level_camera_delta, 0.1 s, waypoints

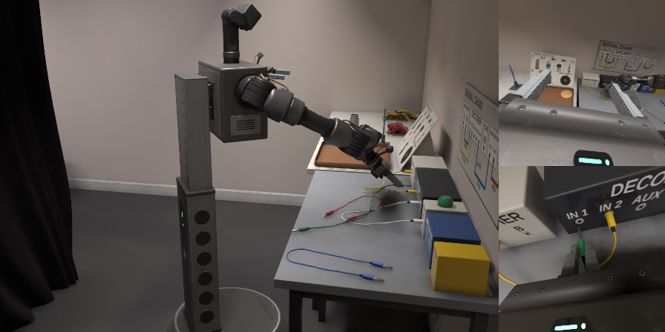R 606 676 1880, 72 67 -18, -24 0 -97, 13. L 166 279 2342, 95 7 -30, -30 7 -95, 110. Base. Camera 1551, 0 30 95, 100 2 0

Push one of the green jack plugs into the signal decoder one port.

R501502497500501501488 L499500499 B500500500
